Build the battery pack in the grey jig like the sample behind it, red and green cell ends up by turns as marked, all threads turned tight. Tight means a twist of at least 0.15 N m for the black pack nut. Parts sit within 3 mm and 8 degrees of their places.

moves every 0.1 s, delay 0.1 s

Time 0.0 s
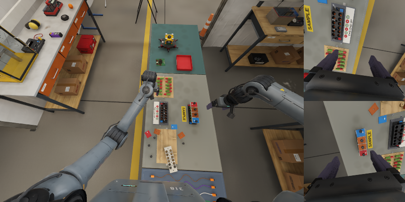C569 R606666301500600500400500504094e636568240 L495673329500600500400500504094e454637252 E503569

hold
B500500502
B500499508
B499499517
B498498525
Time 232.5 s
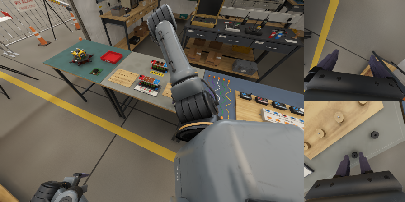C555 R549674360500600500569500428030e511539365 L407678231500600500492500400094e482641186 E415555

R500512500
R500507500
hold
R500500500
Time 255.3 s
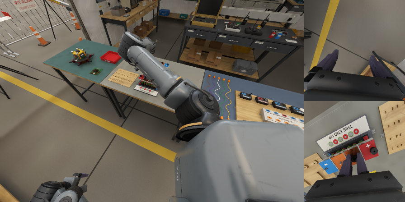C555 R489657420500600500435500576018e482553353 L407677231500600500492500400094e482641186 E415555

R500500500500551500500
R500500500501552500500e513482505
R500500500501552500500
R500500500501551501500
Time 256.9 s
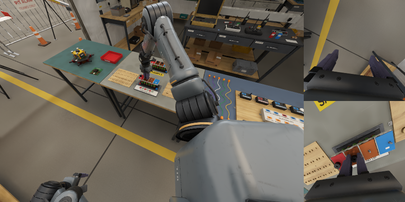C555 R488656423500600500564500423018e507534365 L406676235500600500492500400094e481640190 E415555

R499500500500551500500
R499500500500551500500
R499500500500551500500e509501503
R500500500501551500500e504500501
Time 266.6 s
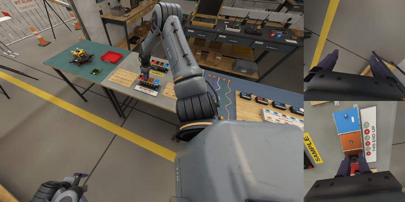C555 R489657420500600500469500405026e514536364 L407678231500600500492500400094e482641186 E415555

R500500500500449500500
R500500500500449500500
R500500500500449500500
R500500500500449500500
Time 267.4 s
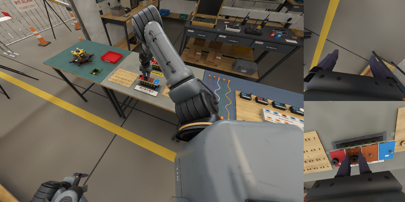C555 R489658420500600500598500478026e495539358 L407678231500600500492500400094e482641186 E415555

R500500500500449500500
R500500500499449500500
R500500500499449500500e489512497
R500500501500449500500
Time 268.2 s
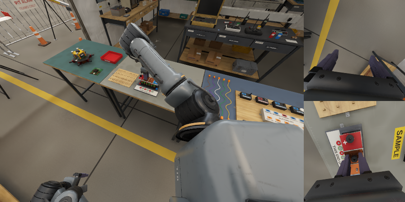C555 R489657420501600501522499598026e483551353 L407677231500600500492500400094e482641186 E415555

R500500500499460500500
R500500500499481500500
hold
R500500500
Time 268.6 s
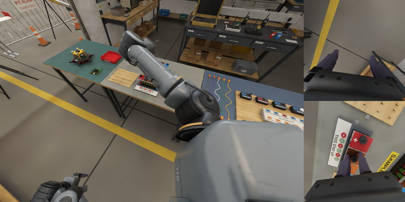C555 R489657420500600500485500599026e481555353 L407677231500600500492500400094e482641186 E415555

R500500500500501500474
R500500500
hold
hold
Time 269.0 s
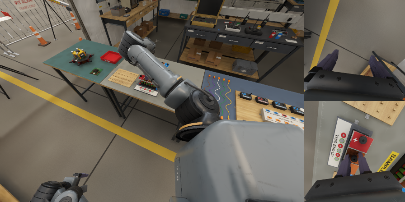C555 R489657420500600500486500599024e481555353 L407677231500600500492500400094e482641186 E415555

hold
hold
R500500500500511500500e503494501
R500500500500530500500
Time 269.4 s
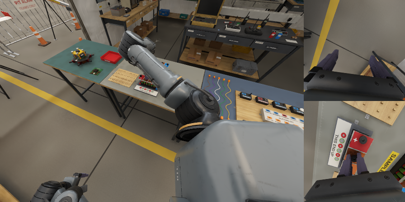C555 R489657420500600500493500600018e481553353 L407677231500600500492500400094e482641186 E415555

R500500500500543500500
R500500500501548500500
R500500500501548500500
R500500500500548500500e513484504
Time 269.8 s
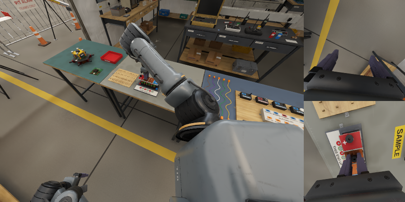C555 R489657420500600500558500581018e485548354 L407677231500600500492500400094e482641186 E415555

R500500500500548500500
R500500500501548500500
R500500500501548500500
R500500500500548500500
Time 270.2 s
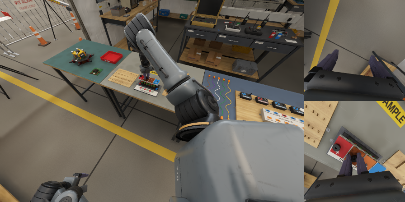C555 R489657420500600500598500521018e491542356 L407677231500600500492500400094e482641186 E415555

R500500500500548500500
R500500500500548500500
R500500500500548500500
R500500500500547500500e519492506
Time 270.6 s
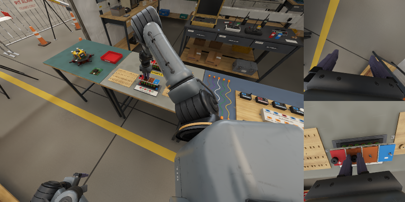C555 R489657420501600500587500450018e498538359 L407677231500600500492500400094e482641186 E415555

R500500500500547500500
R500500500500548501500
R500500500500543501500
R500500500500533500500
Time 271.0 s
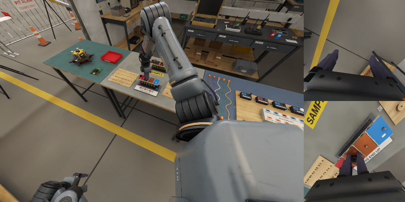C555 R489657420500600500534500406018e506535361 L407677231500600500492500400094e482641186 E415555

R500500500500526500500
R500500500500524500500
R500500500500524500500
R500500500500524500500
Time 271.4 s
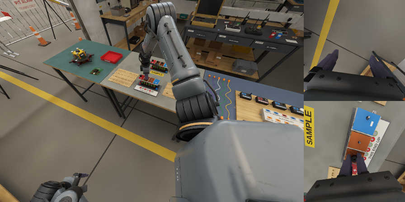C555 R489657420500600500497500400018e510535363 L407677231500600500492500400094e482641186 E415555

R500500500501519500500
hold
R500500500500503500500
R500500500500501500500
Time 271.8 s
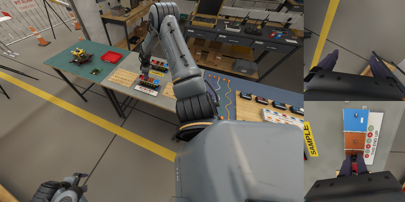C555 R489657420500600500480500402018e511535363 L407677231500600500492500400094e482641186 E415555

hold
hold
R500500500500500500510
hold
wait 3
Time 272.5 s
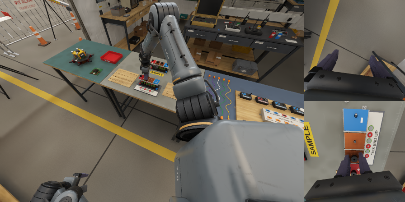C555 R489657420500600500480500402028e511535363 L407677231500600500492500400094e482641186 E415555

hold
R502495500
R506485501500498500500
R518482503500494500500
R536489505500489500500
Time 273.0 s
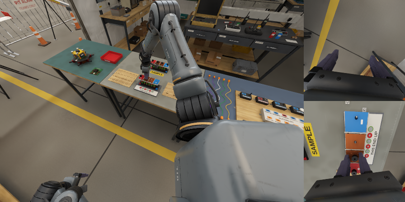C555 R491653420500600500482500402028e513531362 L407677231500600500492500400094e482641187 E415555

R548498505500486500503
R552503505500485500500
R551506506500485500500e507504504
R550508506500485500500
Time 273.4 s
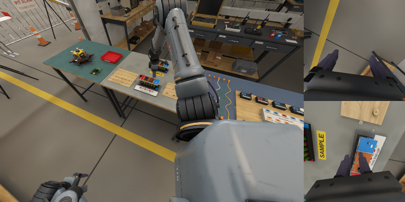C555 R512652422500600500503500400028e518530363 L407677231500600500492500400094e482641186 E415555

R550509506500485500500
R550511506500485500500
R550513506500486500500e510519511
R549514506500486500500e509524512
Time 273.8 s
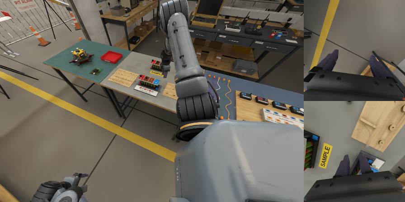C555 R534657425500600500526500403031e523537367 L407677231500600500492500400094e482641186 E415555

R549515506500486500500
R549517506500486500500
R547519506501486500500
R545521505501486500500
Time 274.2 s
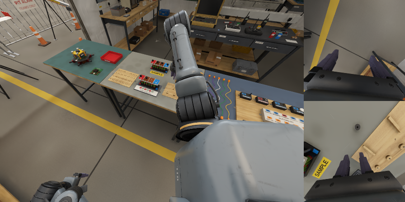C555 R556664428500600500547500411031e531549372 L407677231500600500492500400094e482641187 E415555

R538519504500489500500
R527514503500492500500e513527505
R516509503500495500500
R509504501
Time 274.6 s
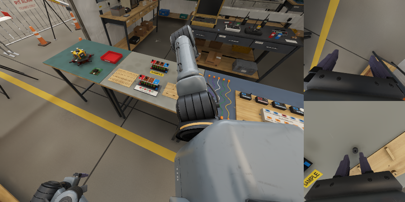C555 R570671429500600499560500420031e537560374 L407677231500600500492500400094e482641186 E415555

R503502501501499500500
hold
hold
hold
